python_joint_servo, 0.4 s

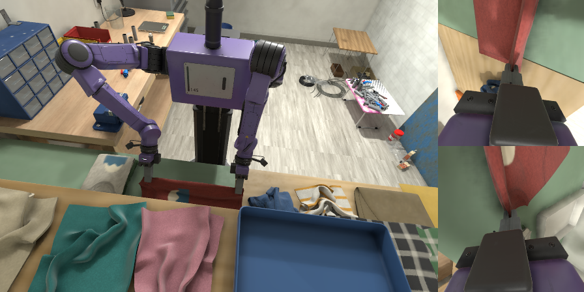R joints 122 38 23 134 -134 -56 44, 432 -207 852, 52 0 -85, 85 0 52, 4. L joints 134 -11 11 133 7 37 -100, 430 175 851, 52 0 -85, -85 0 -52, 4. Torso joints 774. Base. Camera 913 98 1686, -65 -3 -76, -11 99 6
right.servo_j([2.124, 0.671, 0.397, 2.338, -2.335, -0.981, 0.775])
right.gripper.move(0.004)
left.servo_j([2.333, -0.192, 0.192, 2.322, 0.116, 0.652, -1.749])
left.gripper.move(0.004)
torso.move(0.774)
base.move(0.000, 0.000, 0.000)

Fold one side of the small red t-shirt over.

right.servo_j([1.983, 0.717, 0.390, 2.408, -2.506, -1.172, 0.952])
right.gripper.move(0.001)
left.servo_j([2.205, -0.187, 0.214, 2.386, 0.049, 0.933, -1.829])
left.gripper.move(0.002)
torso.move(0.775)
